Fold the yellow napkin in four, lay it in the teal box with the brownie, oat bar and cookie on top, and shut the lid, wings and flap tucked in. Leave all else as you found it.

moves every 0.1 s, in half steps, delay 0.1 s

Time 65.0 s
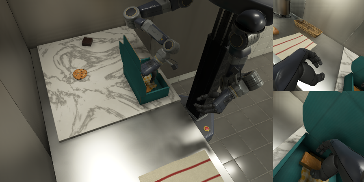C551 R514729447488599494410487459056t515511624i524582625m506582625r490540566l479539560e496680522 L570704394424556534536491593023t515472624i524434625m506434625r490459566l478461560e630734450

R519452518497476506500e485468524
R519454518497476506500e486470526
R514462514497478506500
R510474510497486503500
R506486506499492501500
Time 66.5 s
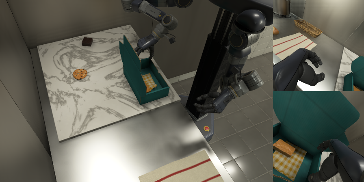C551 R509715480484599494407483466081t515498624i524595625m506595625r490540566l479539560e491672549 L570704395424556534536491593023t515472624i524434625m506434625r490459566l478461560e630734450

R445490588501536499500e514462592
R439490583501536496500e525476592
R432492573501536496500e529490585
R422492566501536496500e532496570
R412494556501534496500e528492555
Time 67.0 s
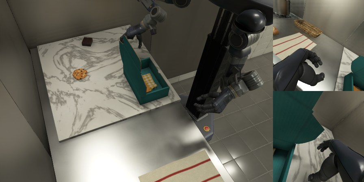C551 R492712503487599500401487499081t515498624i524595625m506595625r490540566l479539560e497666574 L570704395424556534536492593023t515472624i524434625m506434625r490459566l478461560e630734450

R406496545500532497500e520494537
R401496535499530496500e512494520
R399498530499528496500
R398502527500524497500
R398504527500520497500
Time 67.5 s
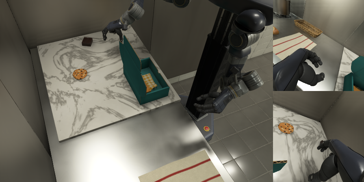C551 R465712514492600502404492528081t515498624i524595625m506595625r490540566l479539560e502665584 L570704395424556534536491593023t515472624i524434625m506434625r490459566l478461560e630734450

R399508530497518497500
R401510532497514497500
R410514541499510499500
R420516545499506499500
R438514540499504499500
